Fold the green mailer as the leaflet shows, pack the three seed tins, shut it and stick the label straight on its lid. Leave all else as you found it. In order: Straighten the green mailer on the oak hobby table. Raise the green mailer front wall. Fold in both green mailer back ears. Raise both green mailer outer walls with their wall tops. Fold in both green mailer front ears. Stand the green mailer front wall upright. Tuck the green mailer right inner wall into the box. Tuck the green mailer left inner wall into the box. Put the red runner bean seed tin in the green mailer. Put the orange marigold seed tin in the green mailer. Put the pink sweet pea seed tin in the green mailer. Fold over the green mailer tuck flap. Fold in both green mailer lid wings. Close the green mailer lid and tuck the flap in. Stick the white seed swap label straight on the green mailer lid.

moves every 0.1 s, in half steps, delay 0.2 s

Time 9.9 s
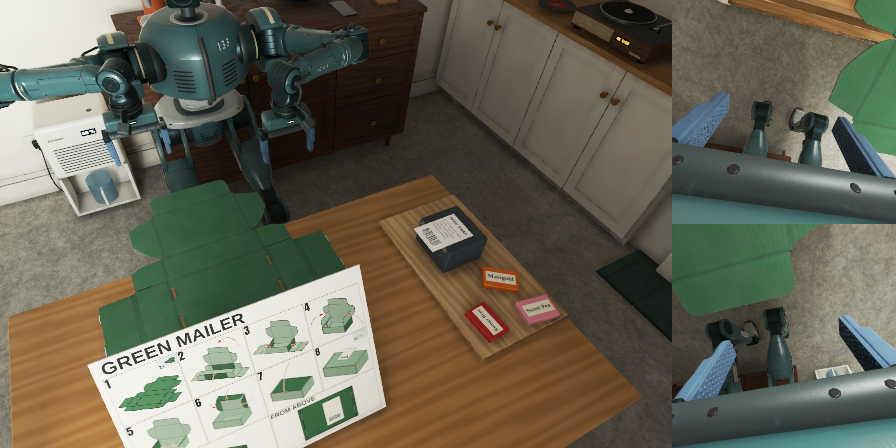C548 R388686470500600500411500455110e313643474 L475690481500600501411500454110e516645543

hold
R500496500 L500496500
R500488500e500488500 L500488500e500488500
R500476500e500474500 L500476500e500476500
R500466500e500464500 L500466500e500464500
R500456500e500460500 L500458500e500458500
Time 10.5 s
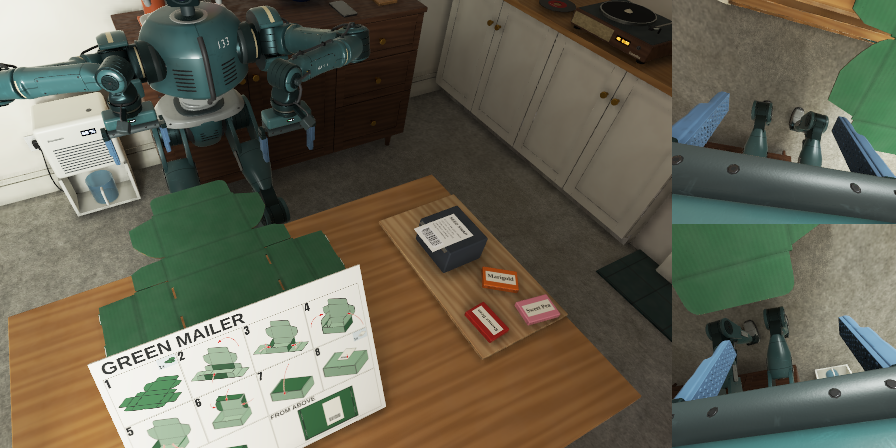C548 R388684470500600500411500455110e313642474 L475688481500600501411500454110e516644543

R500446500e502454500 L500446500e498454500
R500452500e502456500 L500450500e498456500
R500458500e500460500 L500458500e500460500
R500462500e500460500 L500462500e500460500
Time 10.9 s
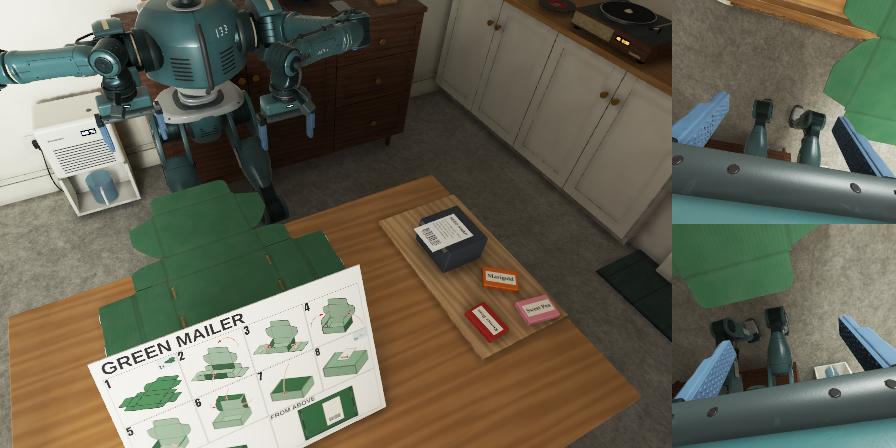C548 R388674470500600499411500455110e313633474 L475678481500600501411500454110e516635543

R500462500e500460500 L500462500e500460500
R500462500e500462500 L500462500e500460500
R500462500e500462500 L500462500e500462500
R500464500e500462500 L500464500e500464500
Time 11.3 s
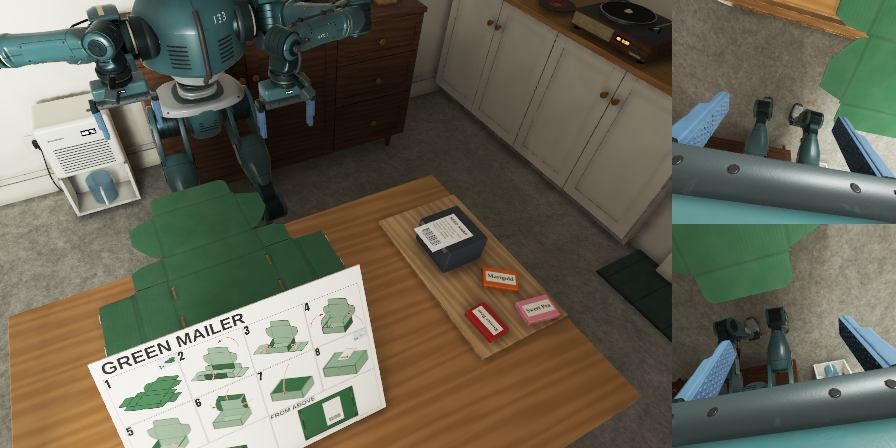C548 R388665470500600500411500455110e313624474 L475669481500600501411500454110e516626543

R500462500e500462500 L500462500e500462500
R500464500e500462500 L500464500e500462500
R500464500e500462500 L500462500e500462500
R500462500e500464500 L500464500e500464500
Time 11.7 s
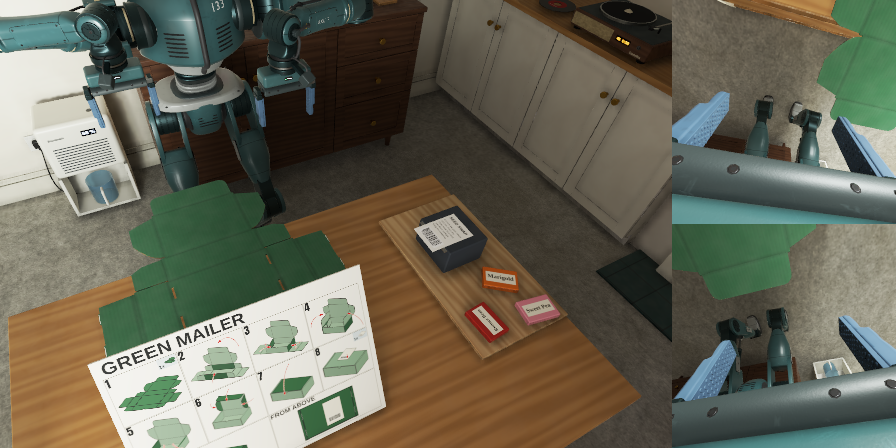C548 R388657470500600500411500455110e313616474 L475661481500600501411500454110e516618543

R500462500e500464500 L500464500e500464500
R500464500e500464500 L500464500e500464500
R500466500e500464500 L500464500e500464500
R500466500e500464500 L500464500e500464500
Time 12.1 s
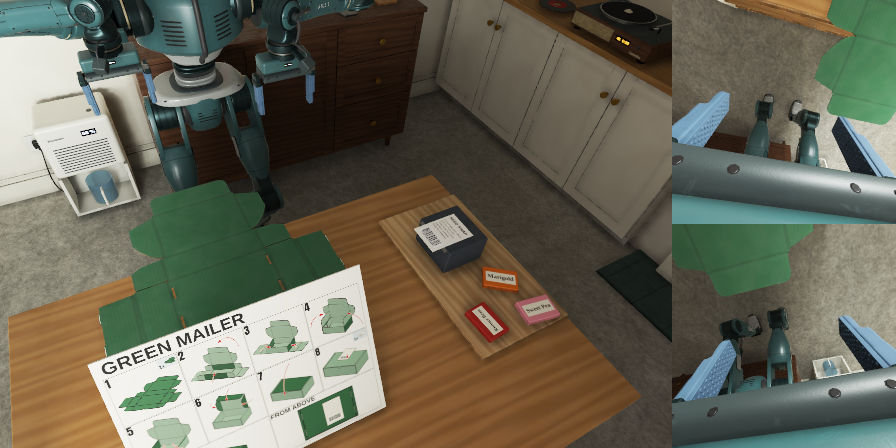C548 R388649470500600500411500455110e313608474 L475653481500600501411500454110e516610543

R500470500e500466500 L500470500e502466500
R500478500e498470498 L500480500e502472500
L500492500
hold
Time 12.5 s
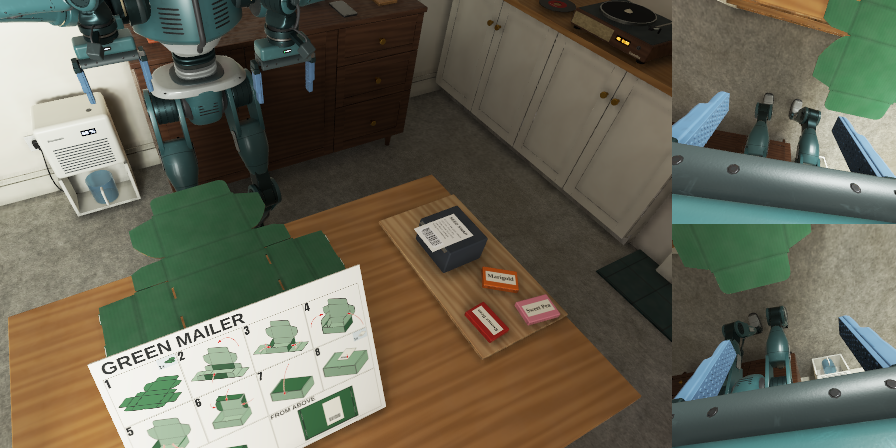C548 R388642470500600500411500455110e313600474 L475646481500600501411500454110e516602543

hold
hold
hold
hold
